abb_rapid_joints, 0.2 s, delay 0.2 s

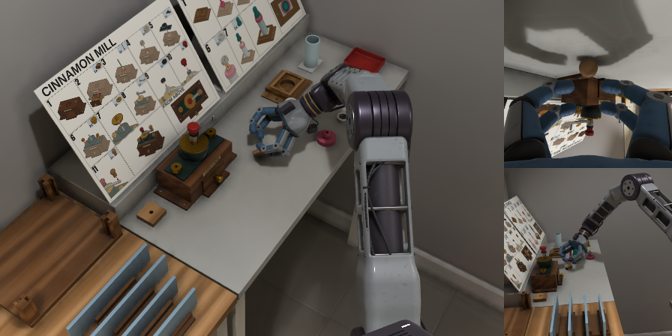R joints 54 48 80 54 78 137, 835 -381 49, 53 62 -58, -79 61 -7, 35, tips 18 -25 131, 18 25 130, -18 25 131, -18 -25 130. Torso joints 314. Camera 252 534 1194, 36 -55 -75, -83 -55 1
MoveAbsJ [53.9,47.7,79.8,54.4,78.3,137.1], vmax, fine, tool0;
g_MoveTo 34.9;
Set_thumb [18.4,-25.4,130.8];
Set_index [18.4,25.5,130.5];
Set_middle [-18.4,25.2,130.6];
Set_ring [-18.4,-25.5,130.5];
Set_torso [314.4];

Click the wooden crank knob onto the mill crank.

MoveAbsJ [53.9,49.6,80.3,54.8,76.9,135.1], vmax, fine, tool0;
g_MoveTo 35.1;
Set_thumb [18.4,-26.0,130.9];
Set_index [18.4,25.6,130.4];
Set_middle [-18.4,24.9,130.6];
Set_ring [-18.4,-25.1,130.4];
